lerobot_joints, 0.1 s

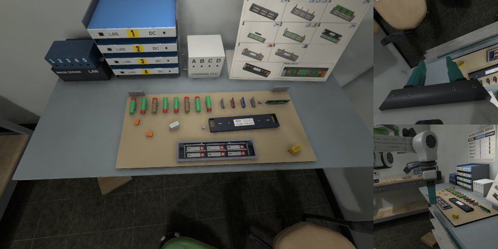R joints 98 98 -87 140 97 -86 33, 627 -227 183, -1 0 -100, -15 99 0, 51. Torso joints 433. Base. Head 18 65. Camera 500 214 472, 40 13 -91, 31 -95 0
{"j1.pos": 98.2, "j2.pos": 97.6, "j3.pos": -87.1, "j4.pos": 139.8, "j5.pos": 97.5, "j6.pos": -86.1, "j7.pos": 33.1, "grip.pos": 54, "t1.pos": 433.3, "forward.pos": 0.0, "left.pos": 0.0, "turn_left.pos": 0.0, "pan.pos": 18.2, "tilt.pos": 65.0}

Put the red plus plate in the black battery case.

{"j1.pos": 92.3, "j2.pos": 96.0, "j3.pos": -92.0, "j4.pos": 141.1, "j5.pos": 91.9, "j6.pos": -84.0, "j7.pos": 38.3, "grip.pos": 16, "t1.pos": 432.2, "forward.pos": 0.1, "left.pos": 0.1, "turn_left.pos": 0.0, "pan.pos": 18.1, "tilt.pos": 65.0}
